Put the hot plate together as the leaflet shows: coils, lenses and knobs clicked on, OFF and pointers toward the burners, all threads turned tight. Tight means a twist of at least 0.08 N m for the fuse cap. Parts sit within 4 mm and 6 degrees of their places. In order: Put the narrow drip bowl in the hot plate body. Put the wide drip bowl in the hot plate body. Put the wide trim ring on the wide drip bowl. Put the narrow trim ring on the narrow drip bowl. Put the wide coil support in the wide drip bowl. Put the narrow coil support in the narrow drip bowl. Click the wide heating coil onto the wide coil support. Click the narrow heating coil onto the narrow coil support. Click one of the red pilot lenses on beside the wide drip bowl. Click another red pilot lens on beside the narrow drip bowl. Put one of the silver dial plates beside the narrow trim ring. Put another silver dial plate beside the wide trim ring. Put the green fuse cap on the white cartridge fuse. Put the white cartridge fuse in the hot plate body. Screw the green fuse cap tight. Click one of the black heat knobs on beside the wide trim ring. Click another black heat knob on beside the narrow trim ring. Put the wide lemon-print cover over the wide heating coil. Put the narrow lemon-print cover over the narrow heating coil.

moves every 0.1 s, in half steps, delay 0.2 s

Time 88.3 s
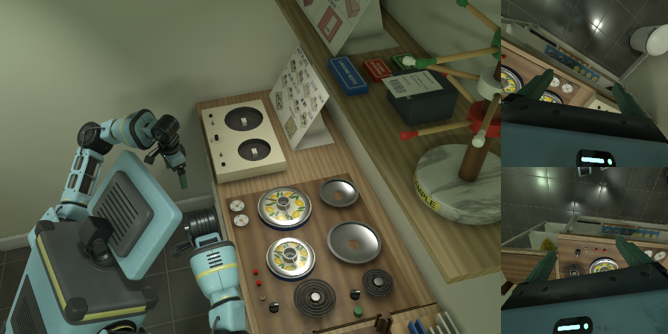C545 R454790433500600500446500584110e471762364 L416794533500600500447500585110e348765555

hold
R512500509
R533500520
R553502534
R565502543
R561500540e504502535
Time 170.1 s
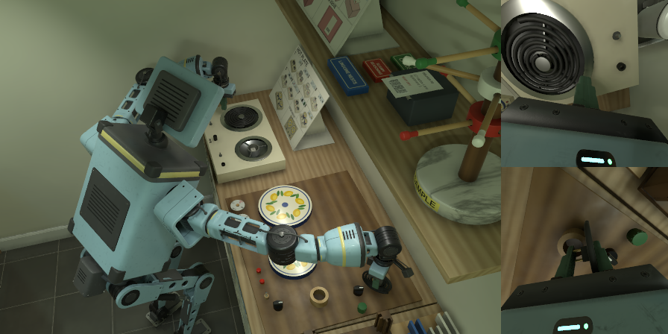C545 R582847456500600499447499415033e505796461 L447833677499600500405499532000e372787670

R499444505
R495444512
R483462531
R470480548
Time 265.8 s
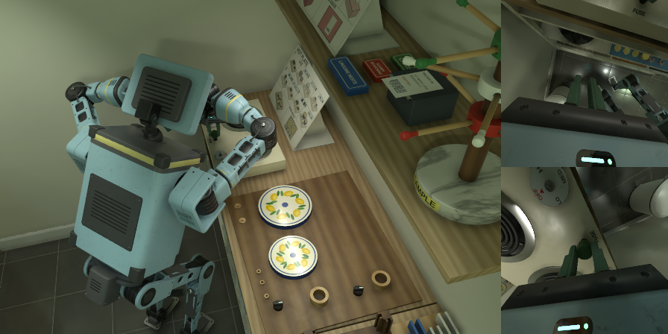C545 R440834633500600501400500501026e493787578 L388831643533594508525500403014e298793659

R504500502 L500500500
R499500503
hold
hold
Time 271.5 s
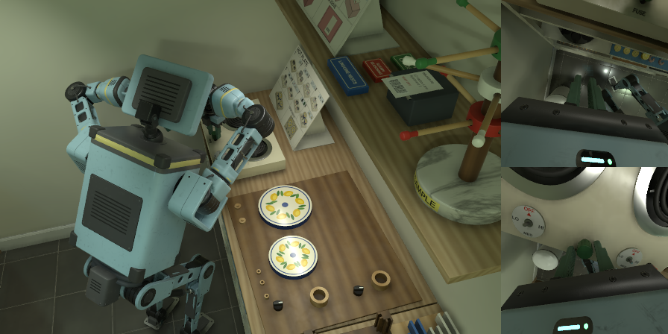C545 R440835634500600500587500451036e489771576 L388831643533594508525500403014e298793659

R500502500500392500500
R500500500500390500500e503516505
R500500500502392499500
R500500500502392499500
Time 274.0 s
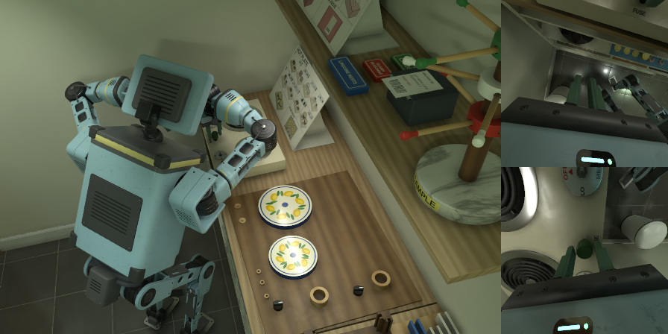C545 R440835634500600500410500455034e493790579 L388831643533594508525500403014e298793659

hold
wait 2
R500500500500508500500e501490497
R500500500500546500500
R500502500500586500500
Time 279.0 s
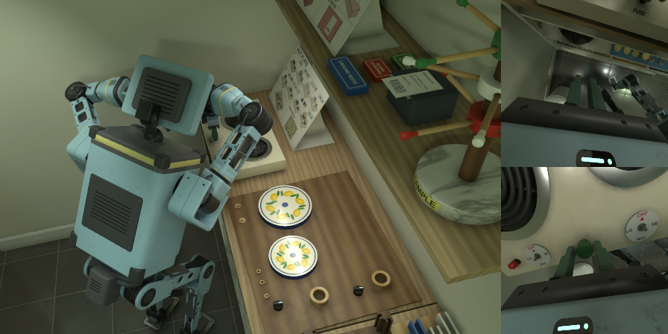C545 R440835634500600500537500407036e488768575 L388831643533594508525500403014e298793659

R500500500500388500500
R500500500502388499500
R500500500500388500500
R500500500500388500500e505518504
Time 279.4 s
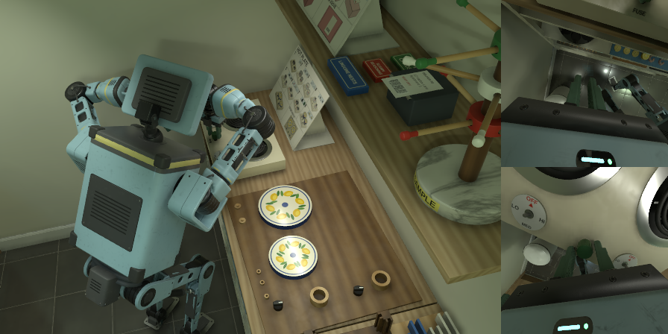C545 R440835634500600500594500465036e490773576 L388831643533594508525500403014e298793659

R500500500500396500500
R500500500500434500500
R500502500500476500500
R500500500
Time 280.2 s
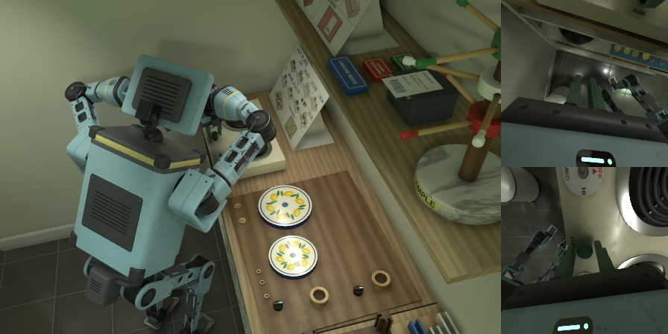C545 R440835634500600500589500545033e491777577 L388831643533594508525500403014e298793659

hold
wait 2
R500502500500508500500
R500502500500540500500
R500502500500576500500
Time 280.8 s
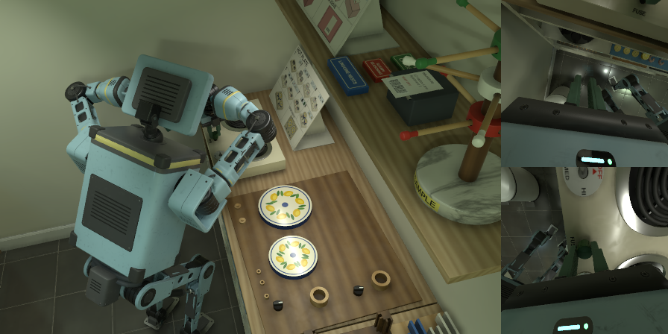C545 R440835634500600500590500544025e491777577 L388831643533594508525500403014e298793659

R500502500500594500500e493480497
R500502500500598500500
R500502500500598500500
R500502500500596500500
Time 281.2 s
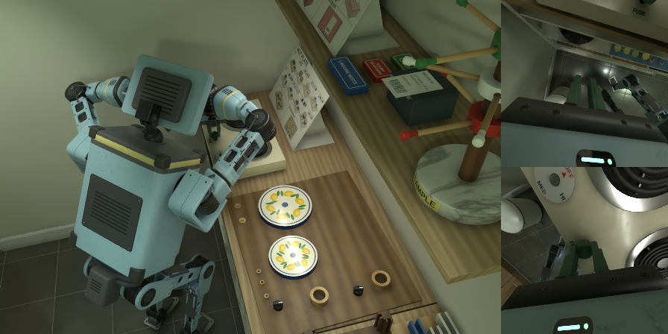C545 R441835634500600500600500490025e490774576 L388831643533594508525500403014e298793659

R500502500500596500500e489476497
R498502501500598500500
R498502501500598500500
R498502501501598502500
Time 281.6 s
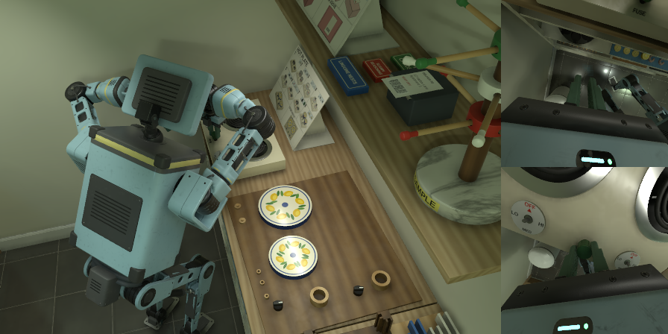C545 R441835634500600500568500427025e488769576 L388831643533594508525500403014e298793659

R498502501501598502500e487474494
R498502501501598502500
R500500500500602500500
R501500502500596500500
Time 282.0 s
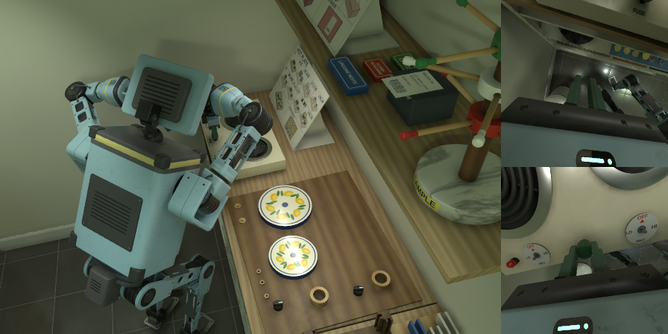C545 R440836634500600500505500400026e486764575 L388831643533594508525500403014e298793659

R500500500501562502500
R502500499501526502500
hold
hold
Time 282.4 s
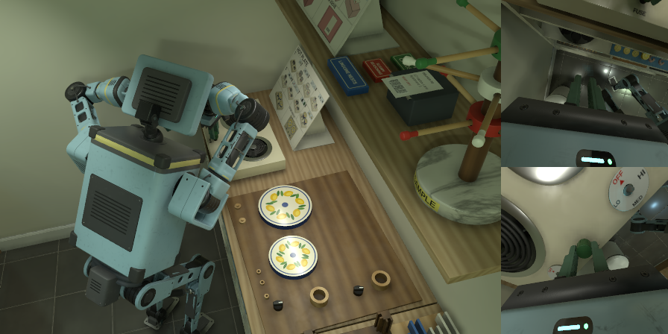C545 R440836634500600500454500411025e484761574 L388831643533594508525500403014e298793659

hold
R502500499500504500511
hold
hold
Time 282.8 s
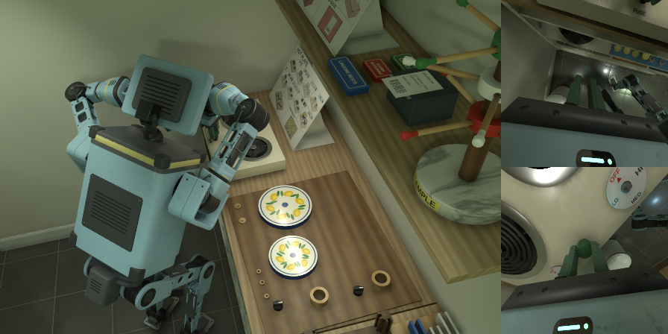C545 R440836634500600500452500412032e484761574 L388831643533594508525500403014e298793659

hold
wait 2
R500480500
R498460501500498500500
R495454503499492498500
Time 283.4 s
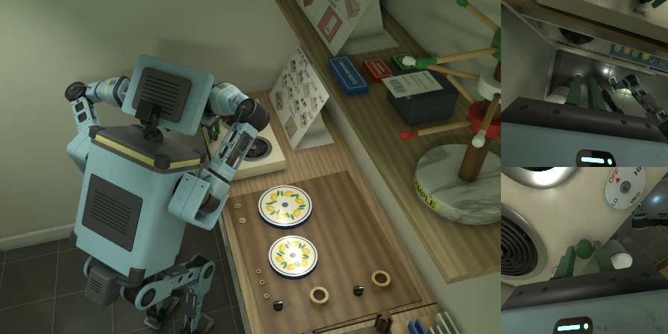C545 R441835634500600500451500413036e484761574 L388831643533594508525500403014e298793659

R491462505500482496500
R489478509500462493500
R489490509501446490500
R489498509501440490500e495520519
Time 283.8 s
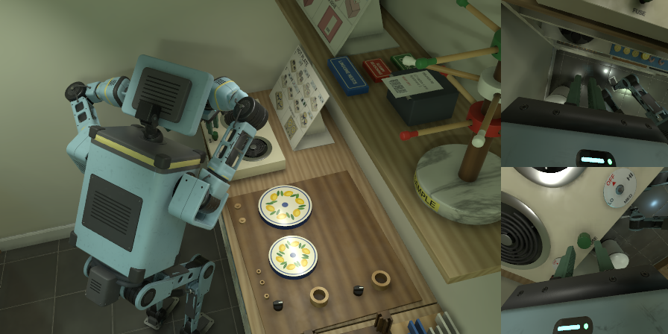C545 R439826635502600501460501408036e481758574 L388831643533594508525500403014e298793659

R488498512501438490500e498524520
R487502513500438488500
R486500511500438488500
R486500511500440488500
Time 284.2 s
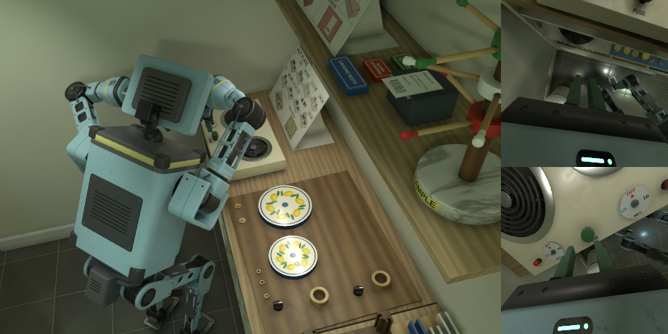C545 R437826637509600503505503400036e480762577 L388831643533594508525500403014e298793659

R486500511501446490500
R489500509500458493500
R494500506500472496500
R498500504
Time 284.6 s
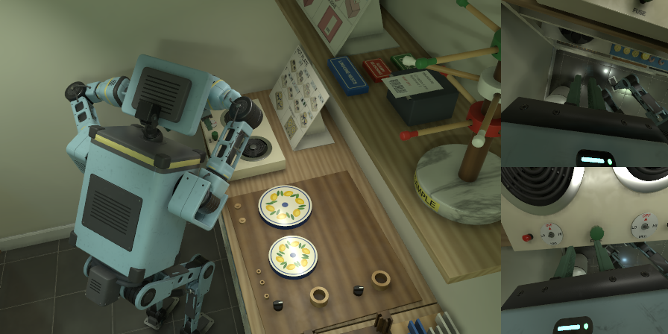C545 R434826639514599508545501411036e478763580 L388831643533594508525500403014e298793659

R498500501500496500500
R500500500
hold
hold
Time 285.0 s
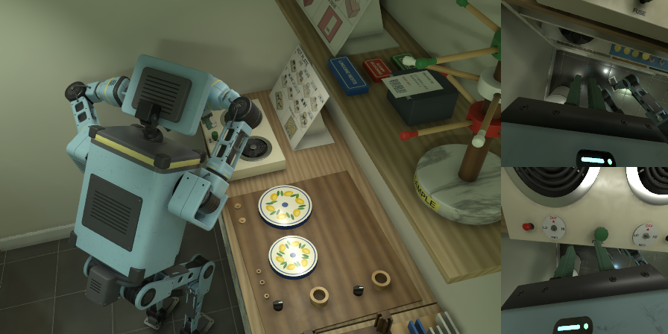C545 R433826640515598509553500415036e477763580 L388831643533594508525500403014e298793659

B499499494
B498498484
B497496472
B495494461
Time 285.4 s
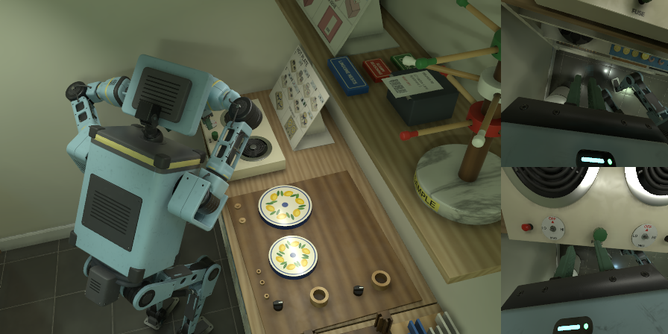C545 R436826638515598509552500414036e479763577 L390831642533594508523500403014e300793660

B494492451
B493491442
B491491435
B490490429
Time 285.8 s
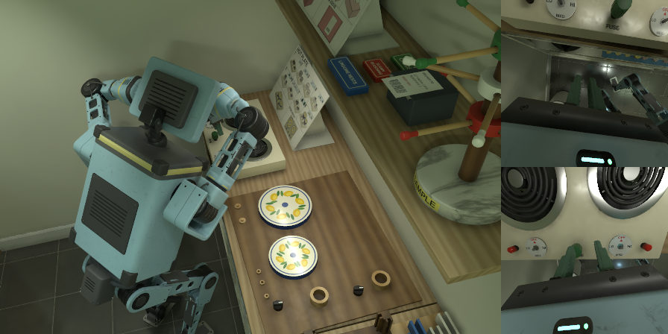C545 R451826625516598507539500408036e485763559 L407831635534594503510500400014e320793665

B490489424
B490489422
B490489421
B490489423
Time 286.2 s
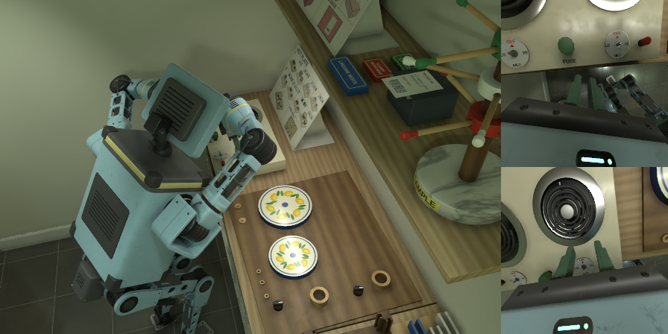C545 R471826599517599503518500402036e490763527 L431831619533594495487500401014e353793668

B490489425
B491490430
B492491436
B493492444
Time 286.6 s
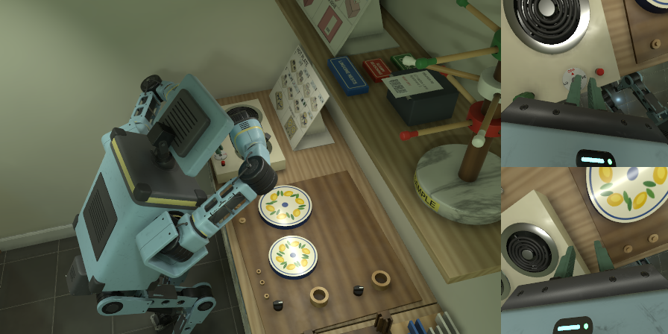C545 R485826570517599499495500400036e487763495 L450831598532594488465500406014e385793663

B494493453
B495494463
B497496474
B498498486
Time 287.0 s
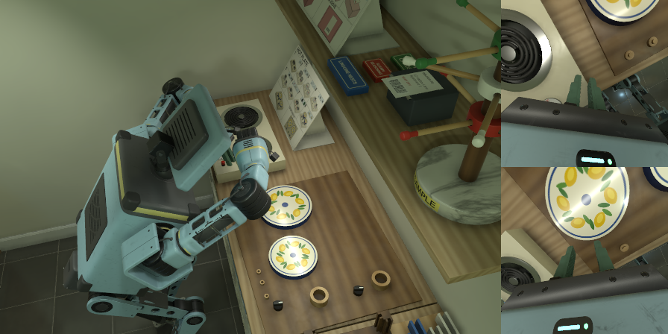C545 R491826549517599497481500402036e481763475 L460831583529594484452500412014e405793657

B500499494
B501499491
B502497480
B504495468
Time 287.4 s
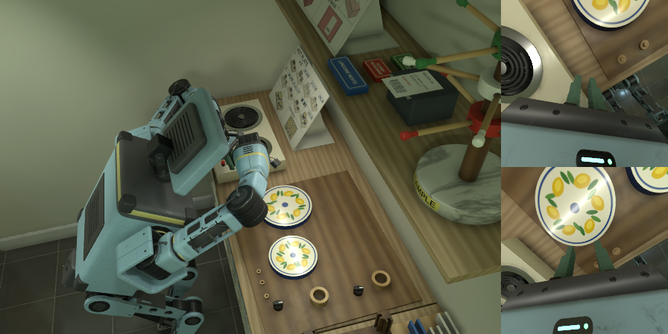C545 R492826545517598496477500403036e480763471 L462831579529594482449500414014e410793655

B505493457
B505491448
B506490439
B507489433
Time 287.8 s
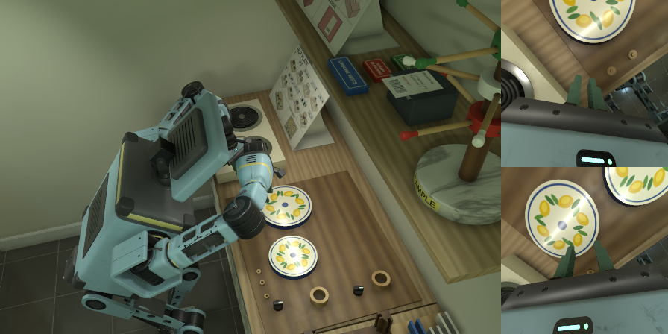C545 R497826528516598494465500406036e477763456 L472831566527594479439500421014e430793647

B507488427
B508488423
B508487421
B508487421
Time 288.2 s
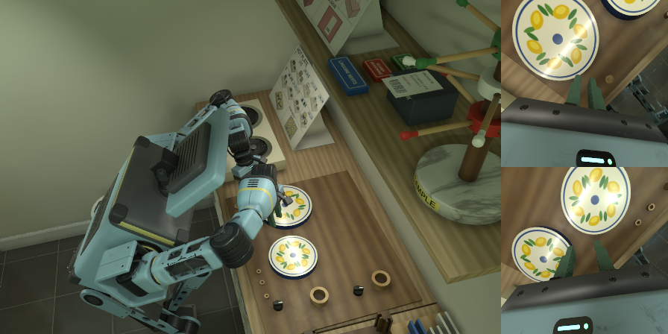C545 R502826497515599491446500416036e467763431 L486831539521594474423500436014e461793627

B507487422
B507488425
B507489430
B507490437
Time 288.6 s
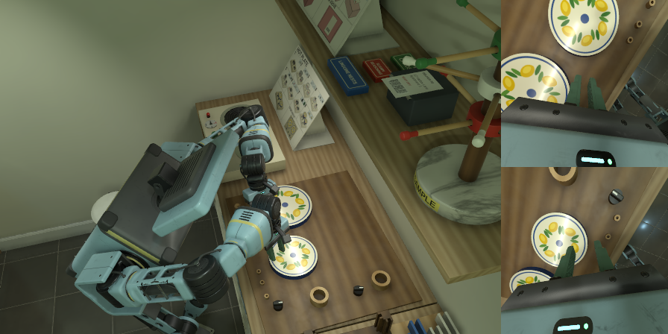C545 R499826462512599488428500431036e450763407 L493831507515594470411500455014e490793599

B506491445
B505493454
B503494464
B502496474
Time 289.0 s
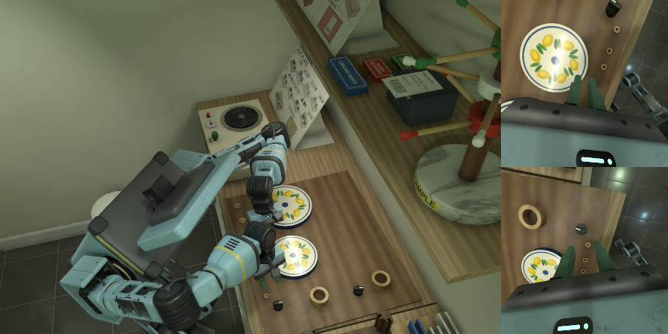C545 R493826438510599486417500444036e434763392 L494831483509594468404500471014e507793574

B501498485
hold
hold
hold
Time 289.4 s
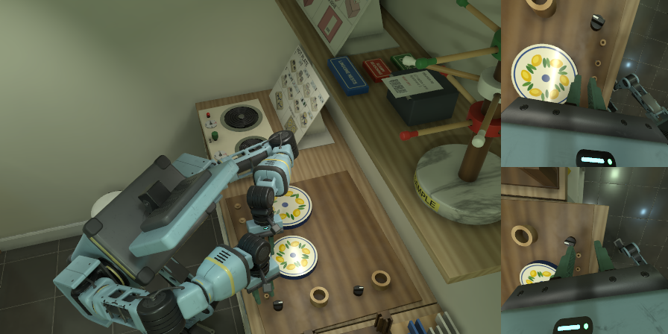C545 R489826431509599485414500448036e429763388 L493831476508594467403500476014e511793567

hold
hold
R502504503499490498490 L524502493500488500512
R507508508498478497500 L551504484500472500500
R511514510497466495500 L577508473500458500500
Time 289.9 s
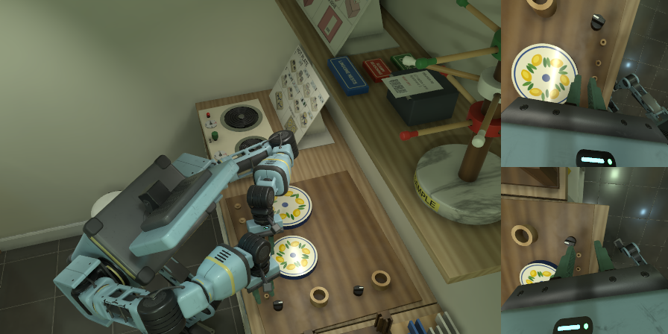C545 R490826432509598485415500447035e429764388 L494831477508594467403500475014e511793567

R513516513497458495500 L596510466500448500500
R514516515498454492500 L607510464500442500500e516496456
R514518515497452490500 L609510463500440500500
R514518515495450491500 L609508463501440497500
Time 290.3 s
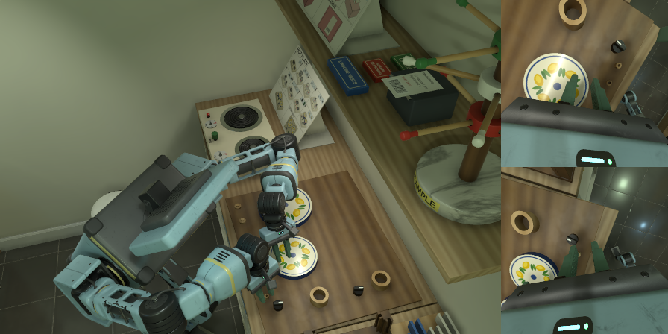C545 R492829434517598487432501427026e430766387 L512832471518594472416499445026e514793559

R515516517496450493500 L609510463501440497500
R514516515498452492500 L610512465499440498500
R511518514498452492500 L608510466499440498500e510492427
R511516514496452493500 L605508465500438500500
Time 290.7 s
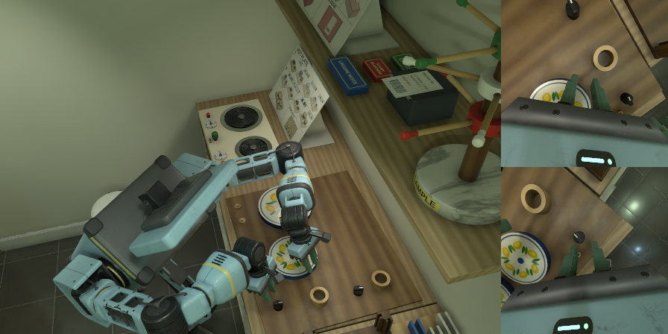C545 R495832438526596492464502407026e430770385 L535835463529594482448500414026e517794546

R510516513496454493500 L602508465499440498500
R509518511498464492500 L588514471501446497500
R509520511499474494500 L568514478501456497500
R505528509499486498500 L543526486499474498500
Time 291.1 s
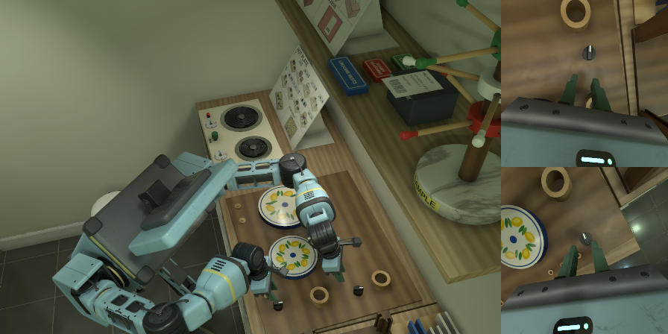C545 R497836440533594500497501400026e431774383 L557837456533594496490500401026e518793528

R501534506 L524536493
R502524503 L510526497
hold
R499502498
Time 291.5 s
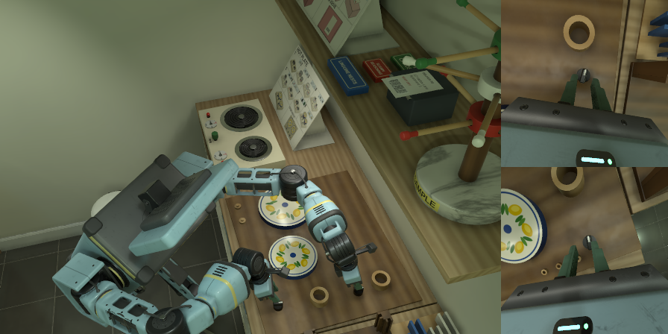C545 R498842442534594502506500400026e432777383 L566843453534594502506500400026e517796522

hold
hold
hold
R504512491500498500500 L504514502500508500500
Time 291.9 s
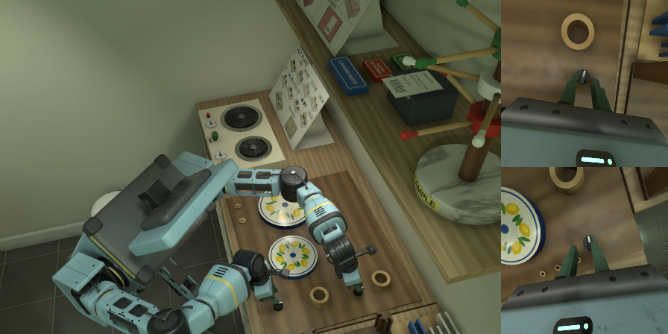C545 R498843442534594502506500400026e432778383 L566843453534594502506500400026e517796522

R508526482 L507528503501514502500
R507534484500498500500 L507534503501510502500
R504528495e503508501 L503530501
R500518500 L500518500
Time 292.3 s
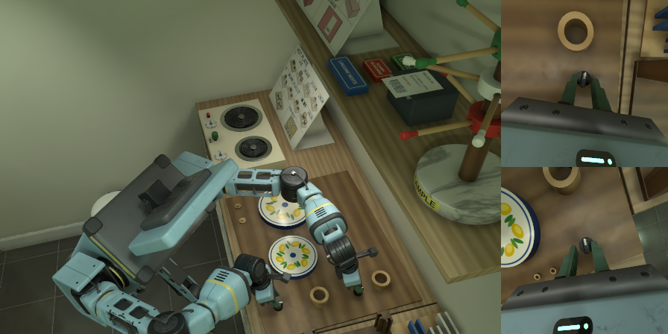C545 R499847439534594503507500400026e432781381 L567848453534594500499500400026e518798523

L500506500
hold
hold
R500500500500500500474 L500500500500500500474
hold
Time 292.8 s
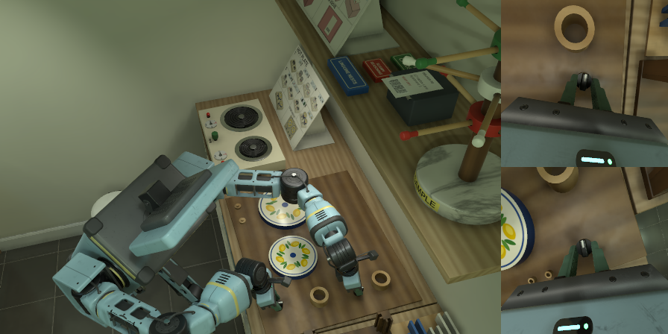C545 R499850439534594503508500400026e432781381 L567850453534594500499500400026e518799523

hold
hold
hold
hold
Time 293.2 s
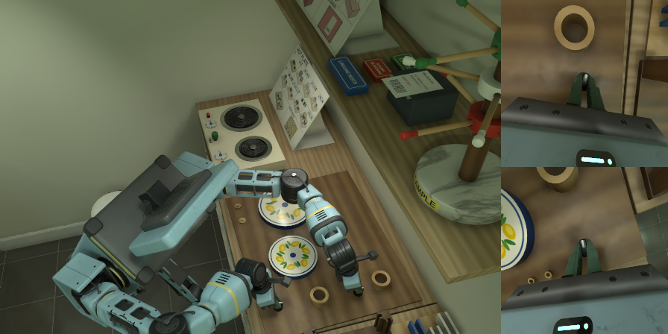C545 R499850439534594503508500400010e432781381 L567850453534594500499500400010e518799523

R500496500 L500496500
R504474495 L496476500
R508450486500506500500 L489452497500504500500
R517438462500528500500 L473438493500524500500
R528438437500548500500 L456438489500546500500
R536436423500560500500 L446434483500556500500e500468531
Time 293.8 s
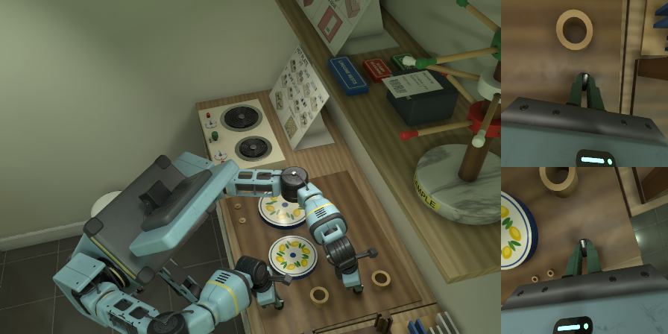C545 R500843437534594501503500400010e431777381 L565843453534594499496500400010e518796525

R536436420500560500500e494466513 L443436483501556502500e498466524
R528446437500548500500 L451446487501546502500
R520460455500534500500 L467460492500532500500
R510486478498518501500 L481486495500516500500
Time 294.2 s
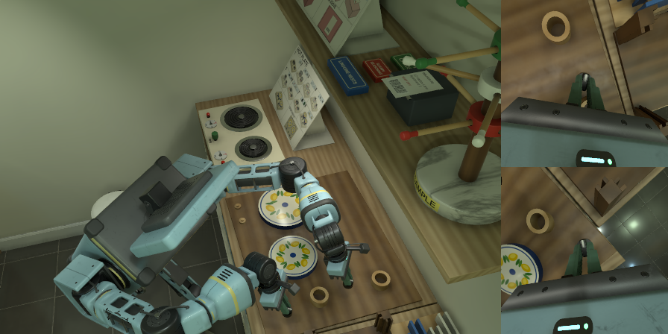C545 R508829421532594487462501407010e429770383 L553829449531594486458500409010e517789530

hold
L500500500
hold
hold
